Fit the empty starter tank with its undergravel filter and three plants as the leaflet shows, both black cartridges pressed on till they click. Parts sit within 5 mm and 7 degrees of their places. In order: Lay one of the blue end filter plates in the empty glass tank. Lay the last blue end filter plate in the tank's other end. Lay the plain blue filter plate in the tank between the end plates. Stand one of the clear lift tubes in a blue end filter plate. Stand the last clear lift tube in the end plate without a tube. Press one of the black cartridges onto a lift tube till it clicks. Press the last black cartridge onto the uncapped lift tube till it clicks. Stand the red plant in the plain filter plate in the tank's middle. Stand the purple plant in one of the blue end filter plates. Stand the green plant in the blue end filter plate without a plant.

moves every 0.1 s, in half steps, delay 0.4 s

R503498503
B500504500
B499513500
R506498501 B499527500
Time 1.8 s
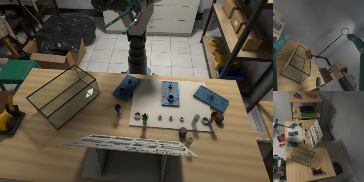C551 R474600435426507433434476571175t500404700i583548700m417548700e470527483

B498540500
B498551501
B497558501
B497562500
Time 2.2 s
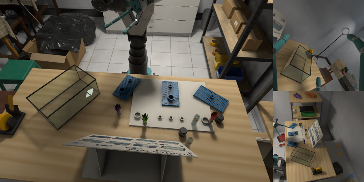C551 R474600436426508433433476571175t500404700i583548700m417548700e472527483

B497562500
B498560501
B498555501
B498548500
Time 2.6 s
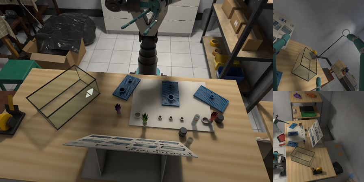C551 R496600433426507433433476571175t500404700i583548700m417548700e494527480

B498539500
B499527501
B499514501
hold
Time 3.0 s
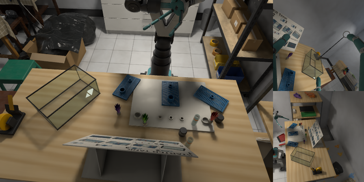C551 R524600430426507433433475570175t500404700i583548700m417548700e519527478

hold
hold
hold
hold
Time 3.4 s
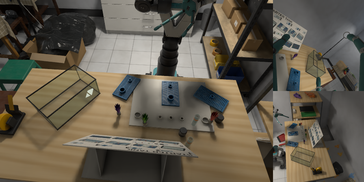C551 R537600429426507433433475570175t500404700i583548700m417548700e530526477

hold
hold
hold
hold
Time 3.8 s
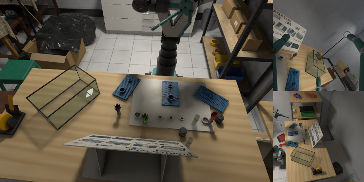C551 R534600430426507433433476570175t500404700i583548700m417548700e530527477

hold
R500502500500500498500t500506500i495497500m505497500
R495506497503502497500t500512500i490494500m510494500
R487516493506502491500t500512500i490494500m510494500
R480524487509504488500t500511500i491495500m509495500
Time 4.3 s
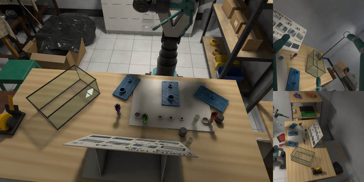C551 R535600429426507433433476570175t500404700i583548700m417548700e531527477

R473534483514506483500t500511500i490495500m510495500
R466544479517506479500t500511500i491495500m509495500
R460552476518508476500t500511500i491495500m509495500
R457558475521508474500t500511500i491494500m509494500
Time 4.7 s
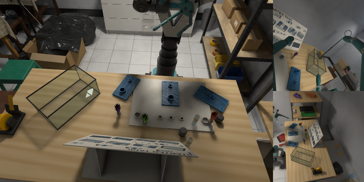C551 R534601429426510433433476571156t500416700i573542700m427542700e529527476

R455560475521510472500t500511500i491494500m509494500
R454562477521510472500t500511500i490494500m510494500
R452562476521510472500t500511500i490495500m510495500
R452562476521510472500t500511500i490495500m510495500e401532466
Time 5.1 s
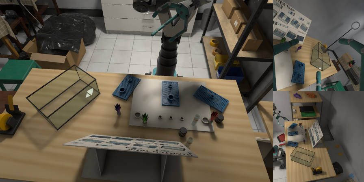C551 R528610425426525438433477571125t500432700i560535700m440535700e521528470

R453562474521510472500t500512500i490494500m510494500e398534469
R453562474521508472500t500512500i490494500m510494500
R453562472519508472500t500512500i490494500m510494500
R451564472519510472500t500512500i489494500m511494500
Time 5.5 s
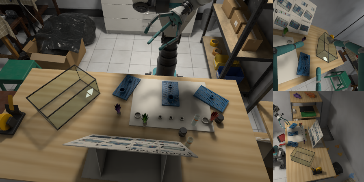C551 R520621422428543446434479572095t500447700i547527700m453527700e506532462

R449562471519510472500t500506500i490494500m510494500
R449564473519510472500t500504500i495497500m505497500
R449562473517510473500t500505499i496498499m504498499
R449562473517510473500t500502500i499499500m501499500
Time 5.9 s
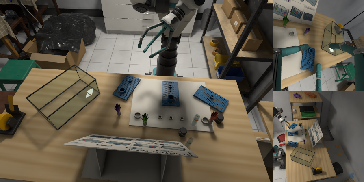C551 R513633418433560455434481573065t500463700i535520700m465520700e490538457

R451562472517510473500e404564506
R451564472519510474500e409564509
R451564474519510474500
R451564474519510474500
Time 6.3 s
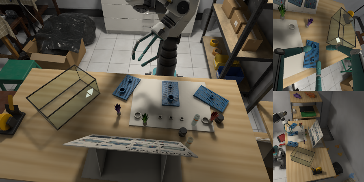C551 R505643414440572465436483575049t500470700i527516700m473516700e473547455

R451564474517510473500
R453564474517510473500
R454562477516510475500e429582514
R456560477514508477500e433586515
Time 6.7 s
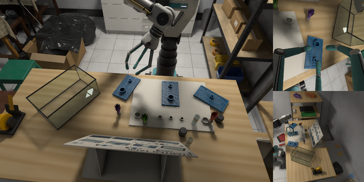C551 R497655410452585478438485577048t500470700i527515700m473515700e459557456

R459554482513508479500e440578517
R464546485511506482500
R470536489508506485500
R475530492505504489500
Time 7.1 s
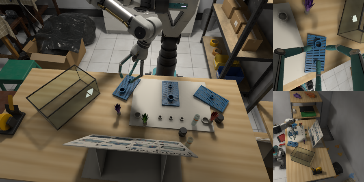C551 R491665406462592488440486579048t500470700i527515700m473515700e446568458

R483522494504504493500
R488514497503502495500
R494506499
hold
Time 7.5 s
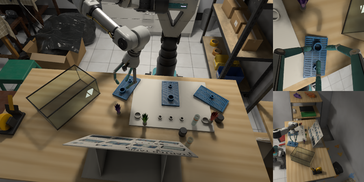C551 R485674404472596495442487580048t500470700i527515700m473515700e439579460

hold
hold
hold
hold
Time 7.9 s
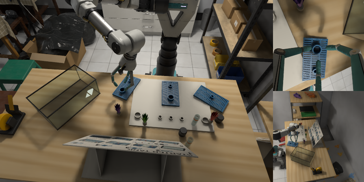C551 R483677403476597498443488581048t500470700i527515700m473515700e436582462

R504496501
R506496501
hold
R505496503
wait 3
R500520502499500498500
